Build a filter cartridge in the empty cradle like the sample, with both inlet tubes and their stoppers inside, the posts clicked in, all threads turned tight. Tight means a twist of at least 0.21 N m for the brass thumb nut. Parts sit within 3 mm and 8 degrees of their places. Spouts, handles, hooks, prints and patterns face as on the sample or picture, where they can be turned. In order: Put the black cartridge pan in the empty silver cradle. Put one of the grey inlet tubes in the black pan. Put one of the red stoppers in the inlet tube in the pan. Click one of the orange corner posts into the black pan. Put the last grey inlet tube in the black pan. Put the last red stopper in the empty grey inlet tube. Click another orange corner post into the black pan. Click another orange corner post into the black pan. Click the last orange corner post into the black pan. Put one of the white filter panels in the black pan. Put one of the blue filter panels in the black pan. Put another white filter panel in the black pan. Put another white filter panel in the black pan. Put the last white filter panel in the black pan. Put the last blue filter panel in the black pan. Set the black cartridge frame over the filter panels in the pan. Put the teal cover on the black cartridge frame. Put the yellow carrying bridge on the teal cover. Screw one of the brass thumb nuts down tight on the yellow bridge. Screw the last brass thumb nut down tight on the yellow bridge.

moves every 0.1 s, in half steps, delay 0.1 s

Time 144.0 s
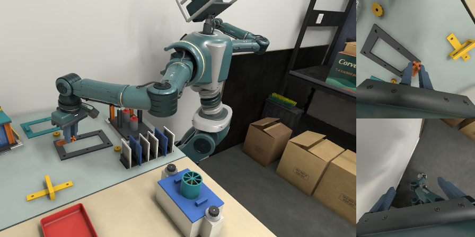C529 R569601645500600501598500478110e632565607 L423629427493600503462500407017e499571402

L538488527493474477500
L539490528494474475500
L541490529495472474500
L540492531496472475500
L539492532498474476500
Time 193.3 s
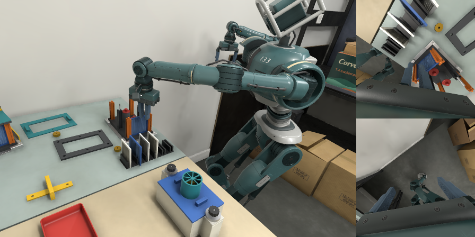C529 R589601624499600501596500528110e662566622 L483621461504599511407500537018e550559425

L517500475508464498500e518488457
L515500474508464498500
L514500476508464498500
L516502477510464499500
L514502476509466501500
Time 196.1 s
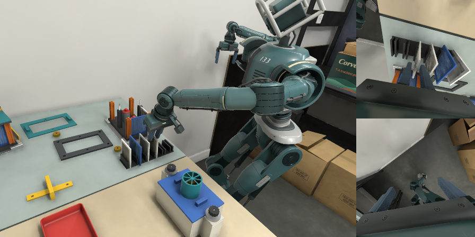C529 R589601624499600501596500528110e661566622 L492633443479594528420500440022e569560396

L499510502
hold
L500500500
L500500500500500500478
hold
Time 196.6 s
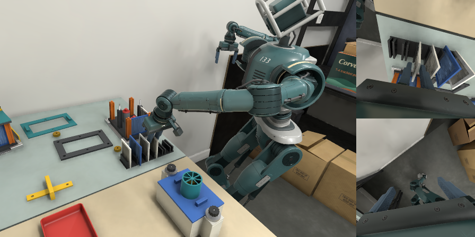C529 R589601624499600501596500528110e661566622 L492635444479594528420500440020e568561396

hold
hold
hold
hold
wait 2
L500490500
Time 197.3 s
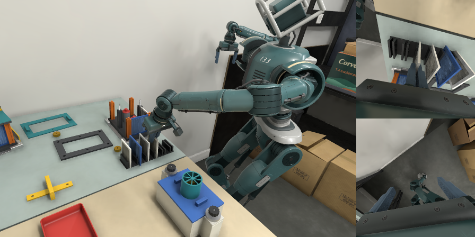C529 R589601624499600501596500528110e661566622 L492635444479594528420500440004e568561396

L500480500
L499470502
L501464503
L497450510
L493440519
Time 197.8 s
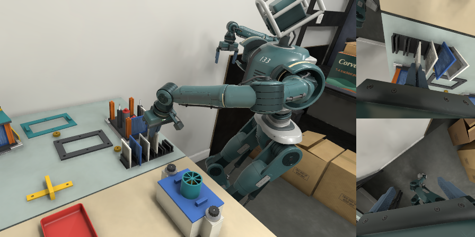C529 R589601624499600501596500528110e661566622 L492626445479594528420500440004e569557396

L488430537e490462522
L485422554
L480420565
L477424570
L476430572
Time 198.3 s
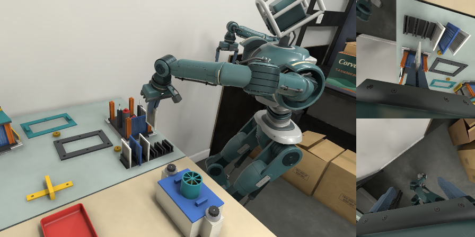C529 R589601624499600501596500528110e661566622 L487605459479594527420500440004e563547405

L476434576
L474436580
L473442581
L470444587
L468452586
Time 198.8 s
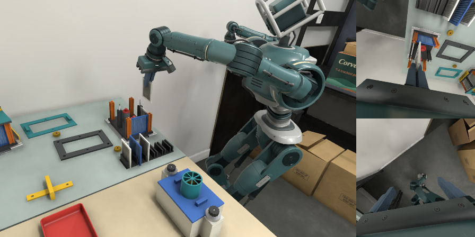C529 R589601624499600501596500528110e661566622 L481590479480594527420500440004e556542420

L464464588
L462480589
L461508582
L461536565
L467562541
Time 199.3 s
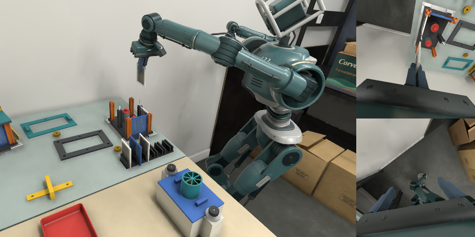C529 R589601624499600501596500528110e661566622 L470587504480594528420500440004e548547455

L475580518
L482576499
L490564489
L497544489
L500526493
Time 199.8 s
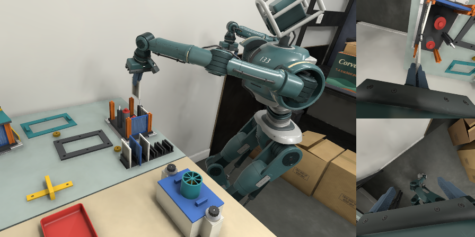C529 R589601624499600501596500528110e661566622 L466605505479594528420500440004e545557457

L498510496
L498504499498500499500
hold
hold
hold
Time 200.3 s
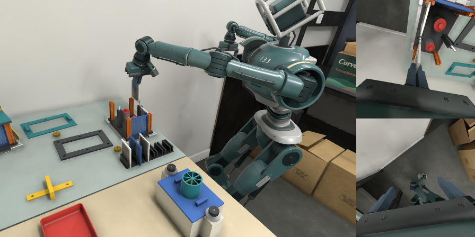C529 R589601624499600501596500528110e661566622 L466607505480594527420500440004e545558458

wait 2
L502504501
L504508500503500499500
L503510499
L500510500
L500510500
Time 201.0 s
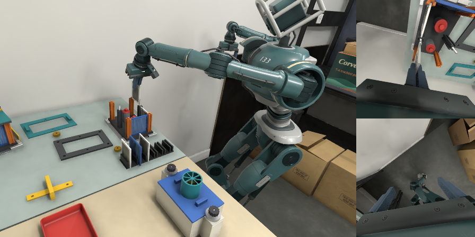C529 R589601624499600501596500528110e661566622 L466608505480594528420501440004e545558456

L500508500
L500506500
L500506500
L500504500
L500502500
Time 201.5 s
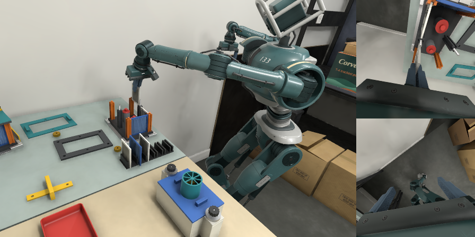C529 R589601624499600501596500528110e661566622 L466610505480594528420501440004e545559456

hold
hold
L500514500
L500528500
L500540500
L500548500
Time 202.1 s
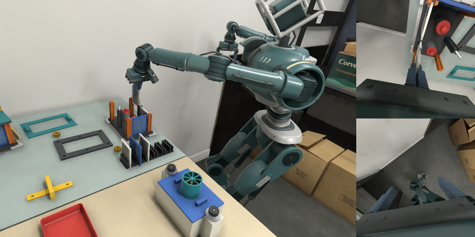C529 R589601624499600501596500528110e661566622 L466616505480594528420501440004e545562455

L500552500
L500552500
L500548500
L500542500
L500532500
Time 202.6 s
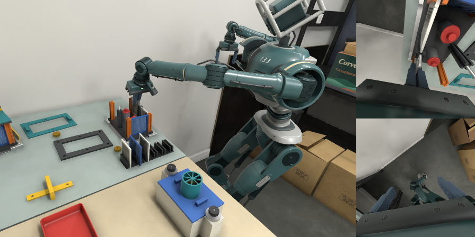C529 R589601624499600501596500528110e661566622 L466628505480594528420501440004e544568455

L500522500
L500512500
L500510500
hold
hold
L500506500
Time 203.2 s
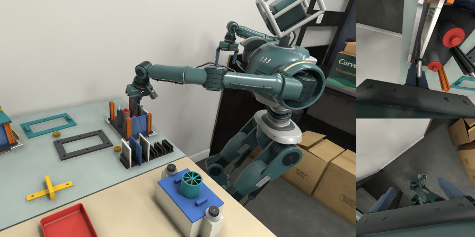C529 R589601624499600501596501528110e661566622 L466631505480594528420501440004e544570456

L500500500
hold
L500500500500500500513
hold
hold
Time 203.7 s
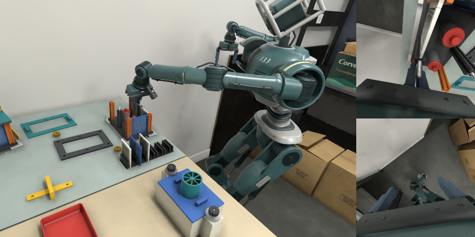C529 R589601624499600501596501528110e661566622 L466631505480594528420501440010e544570456

hold
hold
hold
hold
Re500502500 L500486500e499484502
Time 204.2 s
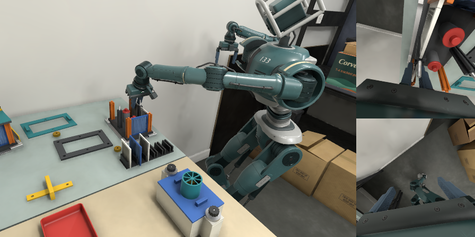C529 R589601624499600501596500528110e661566622 L466631505480594528420501440017e544570456

L500472500
L503456499497500501500
L505448496495500497500
L512436488493500496500
L524428484491500492500
